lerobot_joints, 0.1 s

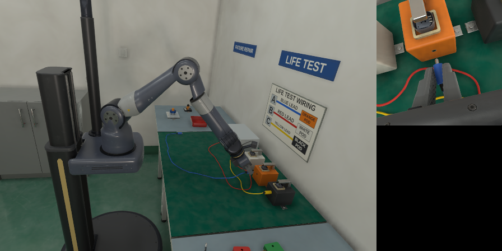R joints 16 59 80 66 11 -79, 676 -140 69, 62 0 -78, 1 -100 0, 13. Torso joints 544. Base. Camera 184 -938 665, 19 89 -40, 98 -17 8
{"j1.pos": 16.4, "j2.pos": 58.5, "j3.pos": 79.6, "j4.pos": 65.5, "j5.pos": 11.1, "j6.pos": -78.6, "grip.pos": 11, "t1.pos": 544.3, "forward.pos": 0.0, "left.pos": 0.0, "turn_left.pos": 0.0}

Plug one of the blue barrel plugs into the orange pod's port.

{"j1.pos": 16.0, "j2.pos": 60.7, "j3.pos": 77.6, "j4.pos": 66.4, "j5.pos": 10.8, "j6.pos": -79.1, "grip.pos": 0, "t1.pos": 544.3, "forward.pos": 0.1, "left.pos": 0.0, "turn_left.pos": 0.0}
